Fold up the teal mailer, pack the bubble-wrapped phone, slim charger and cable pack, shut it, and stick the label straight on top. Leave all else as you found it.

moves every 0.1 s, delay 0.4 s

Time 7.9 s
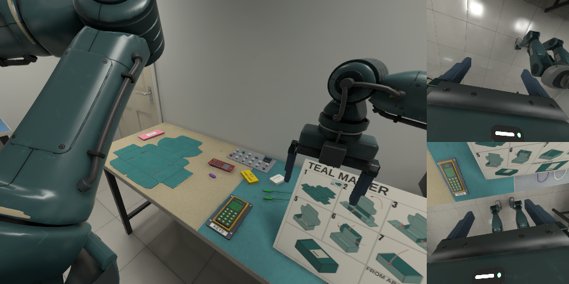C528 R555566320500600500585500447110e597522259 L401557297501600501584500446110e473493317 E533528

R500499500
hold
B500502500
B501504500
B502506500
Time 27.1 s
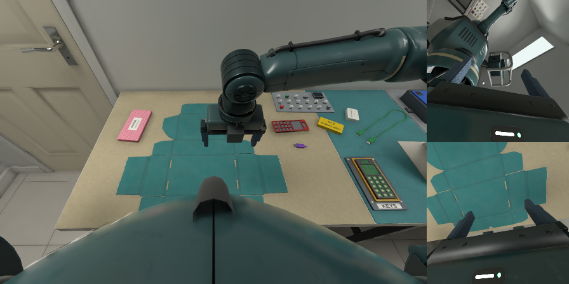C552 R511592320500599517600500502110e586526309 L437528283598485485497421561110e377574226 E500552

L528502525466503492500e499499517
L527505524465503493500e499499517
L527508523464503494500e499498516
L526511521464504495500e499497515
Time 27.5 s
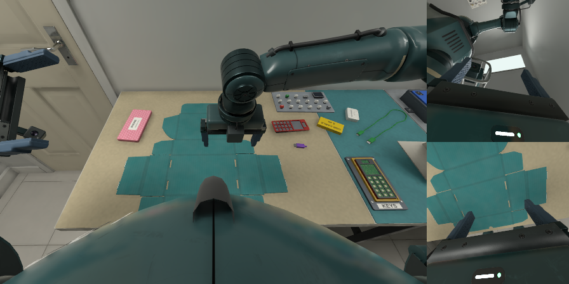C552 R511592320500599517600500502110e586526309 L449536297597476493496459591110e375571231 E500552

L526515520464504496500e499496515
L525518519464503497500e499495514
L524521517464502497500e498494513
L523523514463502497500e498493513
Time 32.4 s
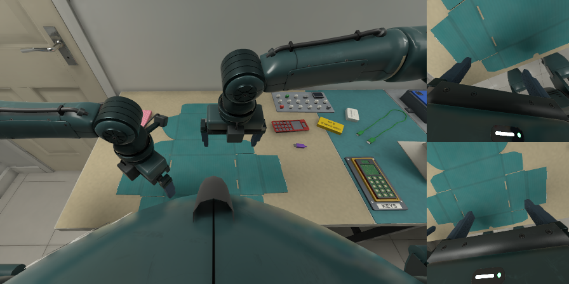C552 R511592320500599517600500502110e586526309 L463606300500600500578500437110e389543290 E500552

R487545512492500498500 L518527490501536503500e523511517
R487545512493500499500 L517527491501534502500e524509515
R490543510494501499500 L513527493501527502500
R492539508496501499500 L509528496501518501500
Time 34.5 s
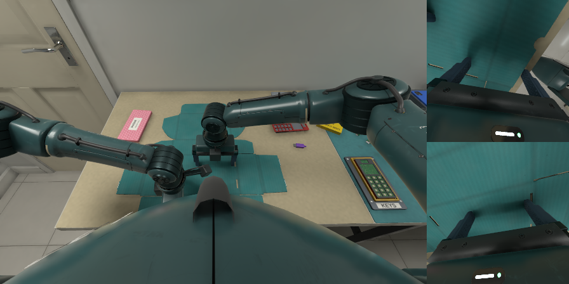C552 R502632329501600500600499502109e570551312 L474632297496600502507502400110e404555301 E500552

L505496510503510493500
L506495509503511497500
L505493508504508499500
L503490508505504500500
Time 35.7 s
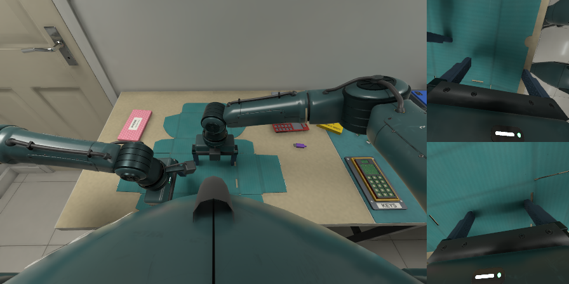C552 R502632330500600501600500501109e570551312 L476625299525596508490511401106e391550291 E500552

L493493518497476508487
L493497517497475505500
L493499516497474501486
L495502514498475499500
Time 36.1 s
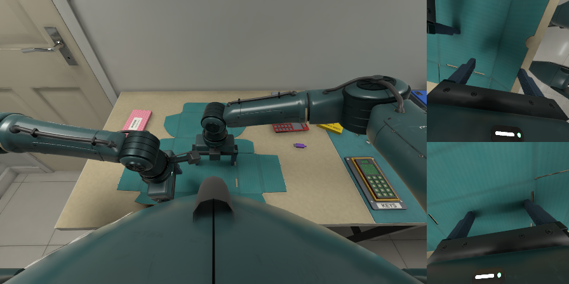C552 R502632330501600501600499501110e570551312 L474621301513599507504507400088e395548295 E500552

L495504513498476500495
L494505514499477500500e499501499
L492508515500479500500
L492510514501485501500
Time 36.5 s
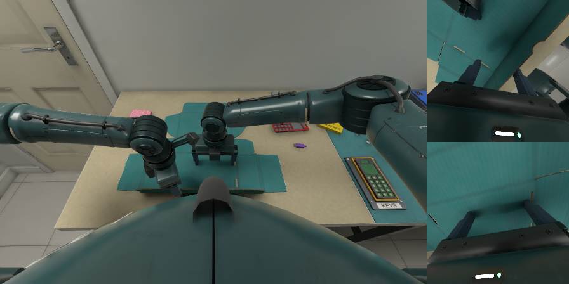C552 R501632329501600500600499501110e570551312 L472619307504600504538502408067e397548297 E500552

L493511513501491501500
L494511512
L495510510
L496507506
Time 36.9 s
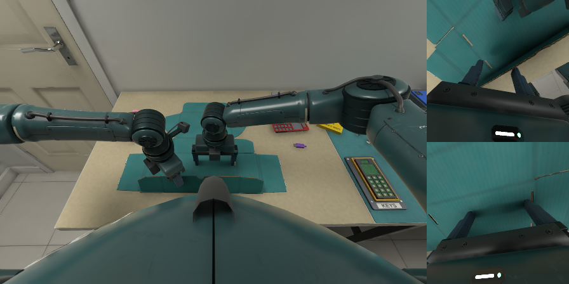C552 R501632329501600501600499501110e569551312 L470621312503600503566500425062e396549296 E500552

L496505505
hold
hold
hold
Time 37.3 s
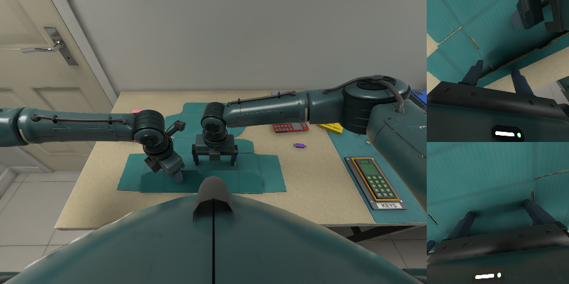C552 R501632330501600501600499501110e569551312 L468624316503600504571500429063e396551296 E500552

hold
hold
hold
hold
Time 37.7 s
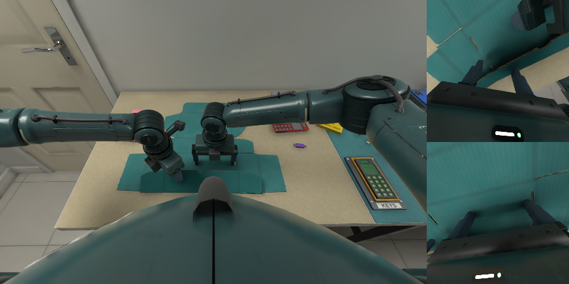C552 R501632330501600501600499501110e569551312 L468625316504600504571500429063e396551296 E500552

L497498499501495501500
L499493493501493501500
L502490489
L504489486500498501510
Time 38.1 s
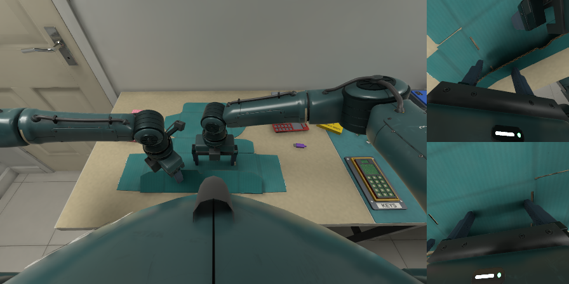C552 R501632330501600501600499501110e569551312 L468625316504600504571500429063e396551296 E500552

R502512495 L502491483
R502510495 L499490482501499500500
R503509494 L492477479
R504508492 L486463480501498500497e481480488
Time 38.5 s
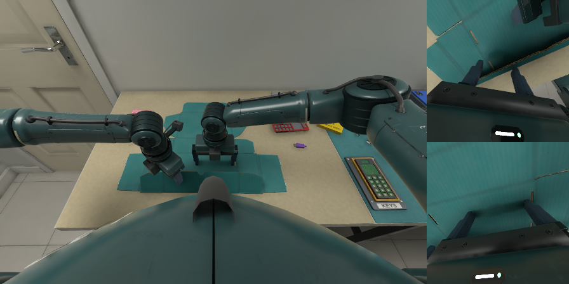C552 R502632329501600500600499501110e570551312 L469622313503600505574501433062e395550295 E500552

R505507491 L481465499500489497500e478479482
R505508491 L479475523500478494497e475485477
R504508493 L478485539501469491500e480493477
R504507493 L480491546502465490500e484496481
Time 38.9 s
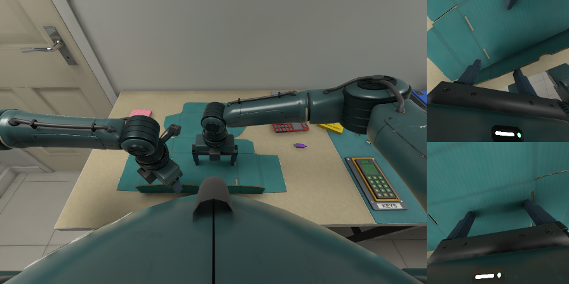C552 R502632329501600500600499501110e570551312 L468615304503600506575502434072e393548293 E500552

R504502493 L482496549502465492500
R502497494500499497500 L485499551503467494496
R491492493508500498500 L490504553504471497500
R479488490517501499500 L494508555504475501500
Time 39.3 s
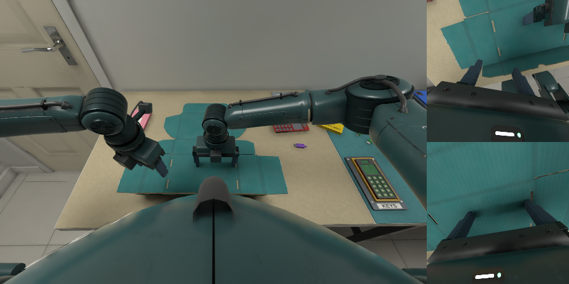C552 R502632327501600500600499501110e571551312 L459604311509599509591495459066e383541284 E500552

R474489487521501500500 L499513556504479504500e528504530
R473493488522501501500 L502516558505482507500
R479503492516501501500e473502501 L503517559505483508500
R486512496508500500500e479507499 L503519557505483508500
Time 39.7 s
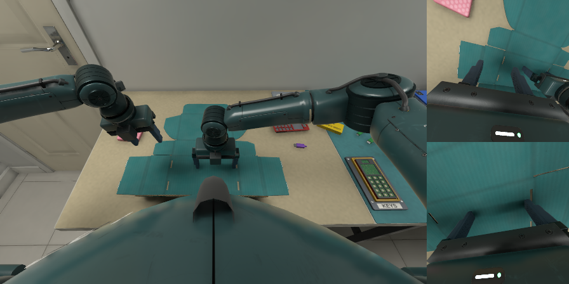C552 R501631325502600505600498501110e570549312 L453603333511598519599487507062e383542284 E500552

R493515499503500500500e489509498 L504518557505483509500
R498513500 L504517555504484509500
R501508500 L504514544503487507500
R501508500 L503512533503491505500
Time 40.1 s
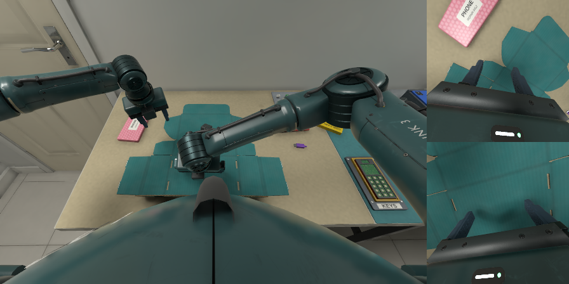C552 R491628320501594534600499499110e559548313 L452609359497597526593494536062e397545297 E500552

L501507519502495503500
L501503507
hold
hold
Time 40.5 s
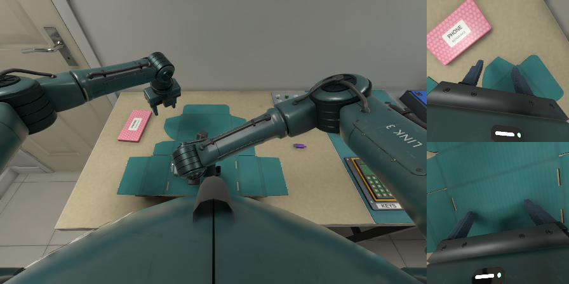C552 R488632320501593537600500499110e556551313 L453616382479594528582502557062e420549309 E500552

hold
L500501500
L499504501
L498510502
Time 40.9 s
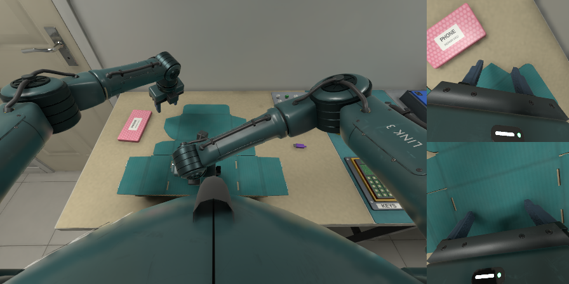C552 R488632320501593537600500499110e556551313 L453617387475592529579502561062e427550311 E500552

L497517502498501499500
L496524503497501498500
L496526504498501498500
L497524503498501498500
L497518502
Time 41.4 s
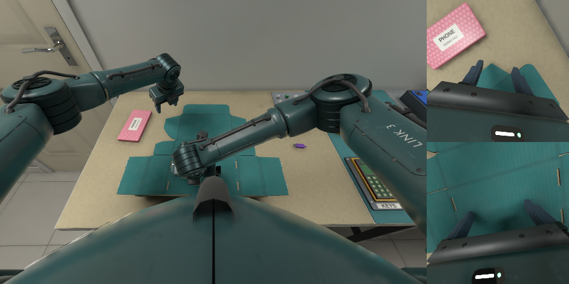C552 R488632320501593537600500499110e556551313 L453619387475592529579502561062e427551310 E500552

L499514501
L499509501
hold
L499507500
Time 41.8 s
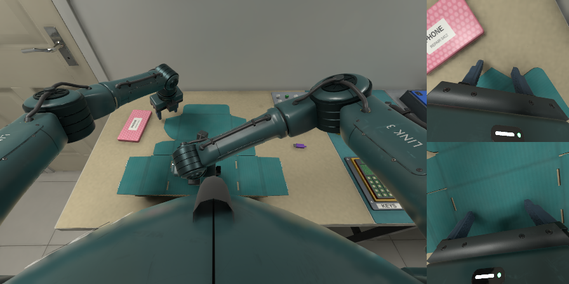C552 R488632320501593537600500499110e556551313 L451629389478594526580502560062e432557310 E500552

hold
hold
R501511500 L501504497496499498500
R501513501 L504502493493499496500
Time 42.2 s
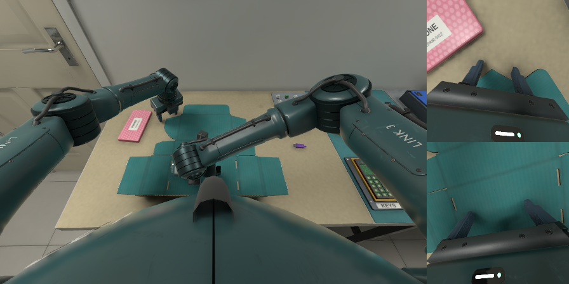C552 R488632320501593537600500499110e556551313 L451632389479594526581502559061e433558310 E500552

L506501490491500495500
L504501491492501495500
L502502494
R501513501 L502503494497501498500
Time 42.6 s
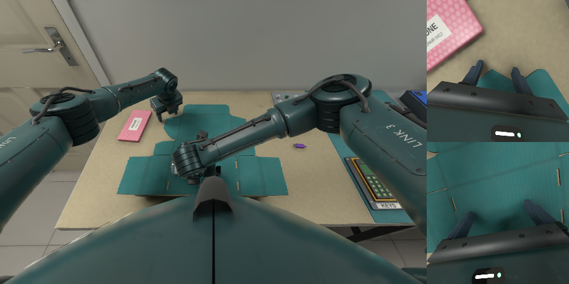C552 R488632320501593537600500499110e556551313 L451632389480595525580501560062e433558310 E500552

L502501495499501496500
L502500496501501493500e479499497
L502500496502502491500e475499496
L502499496502502489496
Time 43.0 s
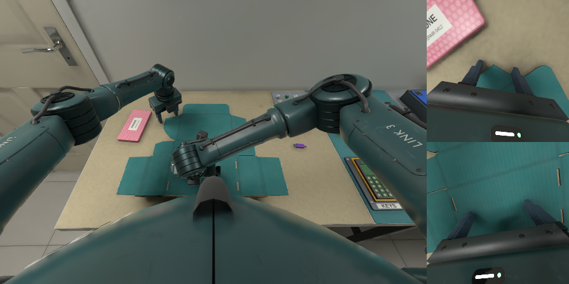C552 R488632320501593537600500499110e556551313 L452631386486598517580501560063e433558310 E500552

L503499497502502487500
L502499497501503485497
L503498498501504484500
L503498498501504482495
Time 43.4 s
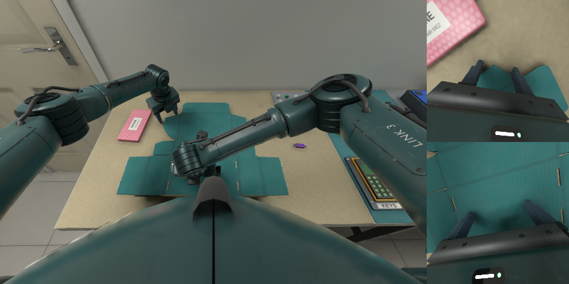C552 R488631320501593537600500499110e556551313 L453630386495598521579492560062e426558309 E500552

L504497499501505480500
L504498499502506480496
L504498500504506480500
L504498501505505481500
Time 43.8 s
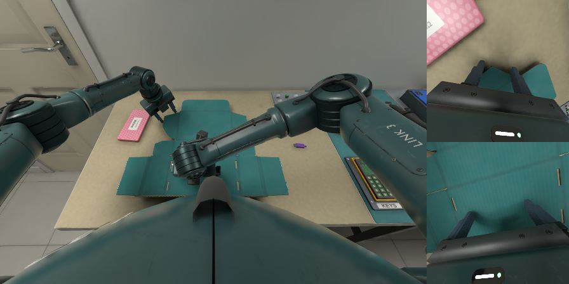C552 R488631320501593537600500499110e556551313 L453629386516596525577472558056e417560305 E500552

L503497501507504484500
L502497502509502486506
L500496504510499489500
L500493504512497491510
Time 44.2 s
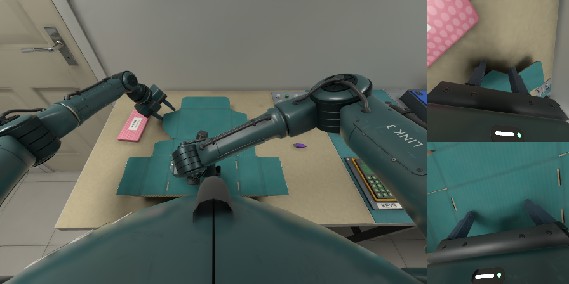C552 R488631320501593537600500499110e556551313 L455627387545585527569448551049e412565301 E500552

L504489500515503493500e485510483
L509485493519510494500e487510484
L513484483522517493500
L513487473523521492497
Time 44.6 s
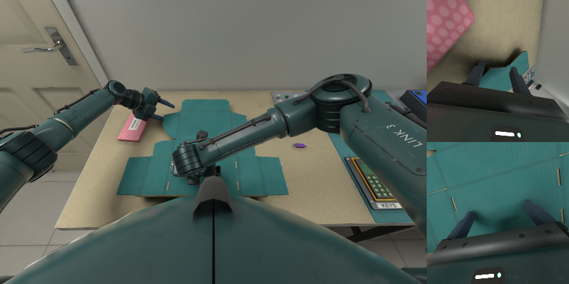C552 R488631320501593537600500499110e556551313 L455625387562570536557429541055e408571296 E500552

L511488468524523492500
L510488468523522493500
L506492480514514496500
L502498494505505498500
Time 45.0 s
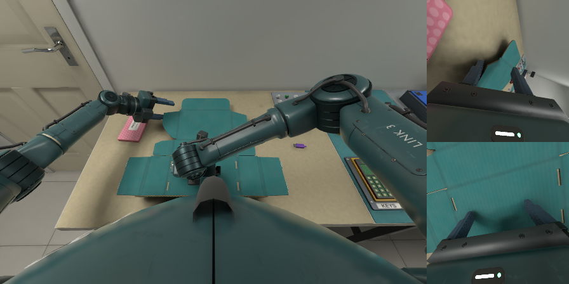C552 R488632320501593537600500499110e556551313 L458620383574552543552416512061e403577288 E500552

hold
hold
L500501501499500500500
hold
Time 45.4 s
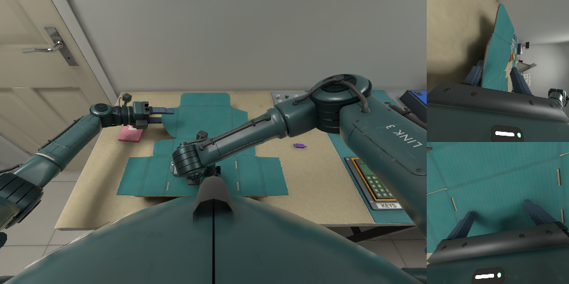C552 R488632320501593537600500499110e556551313 L462615371589533533542414472058e401583280 E500552

hold
L506496484510510497496
L512491468521520494492
L513492461524524492500
L511493461524526492493
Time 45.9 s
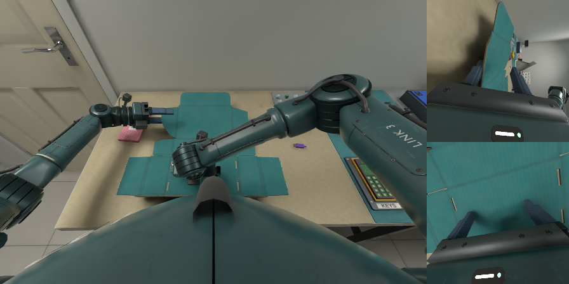C552 R488632320501593537600500499110e556551313 L462614371589532532542414471058e402583280 E500552

L508496465523525493500e507502504
L505499469522521495496
L502503471521518498500
L500507473521515502496
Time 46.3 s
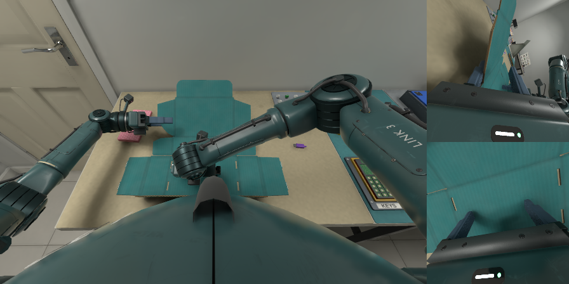C552 R488632320501593537600500499110e556551313 L466611358598518513522425438046e403587278 E500552

L498513475523512509500
L497518476525508516495
L498522480525503519500
L499523484524500519500
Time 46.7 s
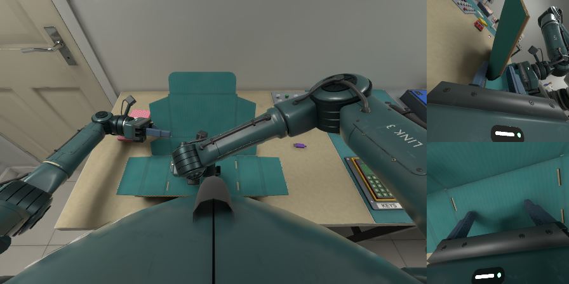C552 R488631320501593537600500499110e556551313 L467610345599513489497450413037e405587278 E500552

L500519487520498513500e479495476
L501515487515499507496e485497479
L502514488509500504500
L503513490504501503492
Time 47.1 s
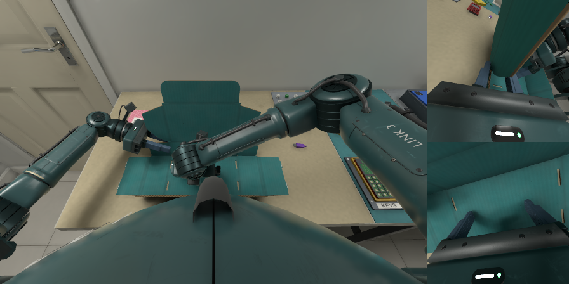C552 R488631320501593537600500499110e556551313 L467616336592539491496485401032e397587271 E500552

L504510497498501503500
L505508504494501503487
L506507510492501503500
L507507512491501503487
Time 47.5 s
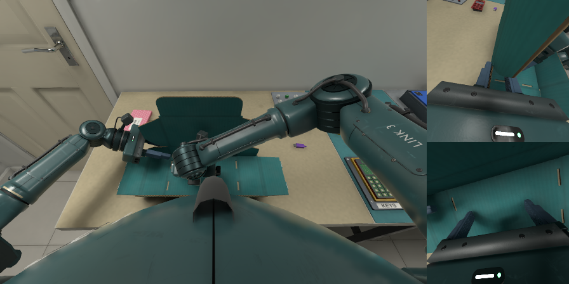C552 R488632320501593537600500499110e556551313 L466619333589545504500508400025e391586262 E500552

L507507512493501504500
R501512502 L507507507494501503500
R501507502 L507507503
R503500501499499499492
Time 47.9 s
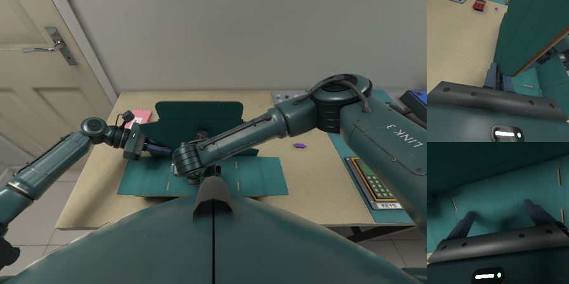C552 R488631320501593537600500499110e556551313 L466619336589545501500503400006e392586264 E500552

R508487499498493500500 L506508500
R515473498496486500481e526475503 L503509500
R522466497495480500500e538465502
R527466496494476500480
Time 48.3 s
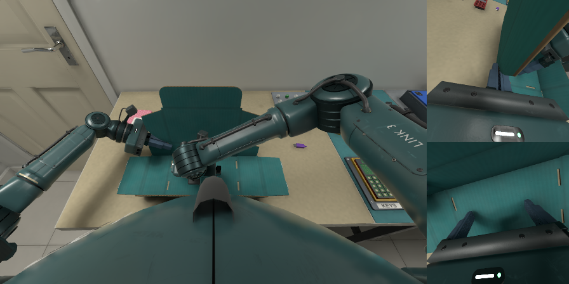C552 R489631320501593537600499499110e556551313 L467619339589545498499497400002e395586269 E500552

R532472496494474500500
R534478497495474500480
R537487499497474500500e549481482
R539492501498474500481e547484478
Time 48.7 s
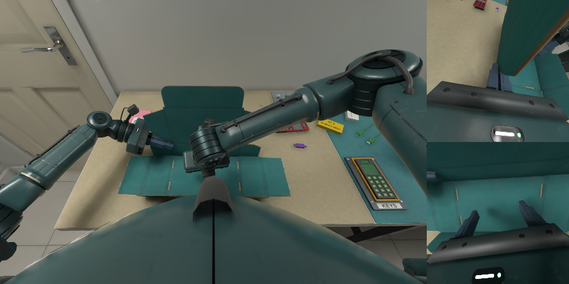C552 R496619319493595530597500522083e567541314 L468618339589545497499497400002e396586269 E500552

R541496501499475499500e543488476
R541497501499475499481
R541498501499474500500
R542498501499474500481
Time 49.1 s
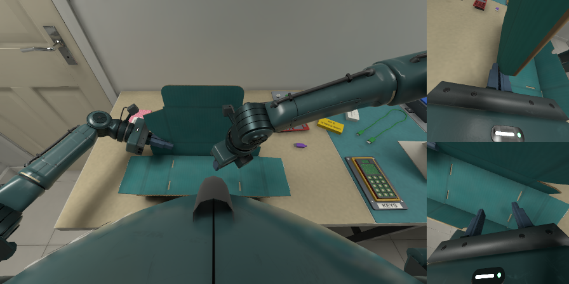C552 R512611317483596520581503558055e589531308 L468618339589545497499497400002e395586269 E500552

R542498502499474499500
R540498502499474499488
R533498501499479499500e517499479
R524499501500485500500e511498485
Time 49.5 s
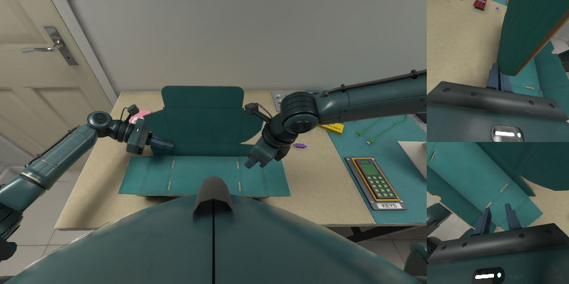C552 R530609318476597510554504584027e608527296 L468619339589545497499497400002e396586269 E500552

R513500501500492500500
hold
hold
hold
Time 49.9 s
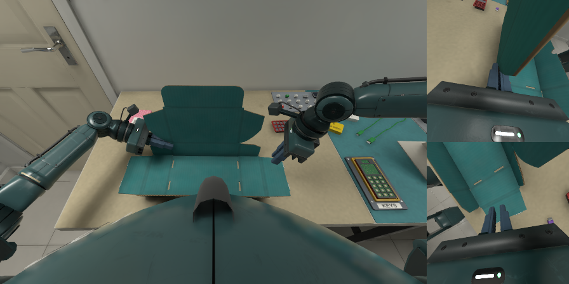C552 R545608318475597501523505597010e619526284 L468618339589545497499497400002e395586269 E500552

hold
hold
R500501501
hold
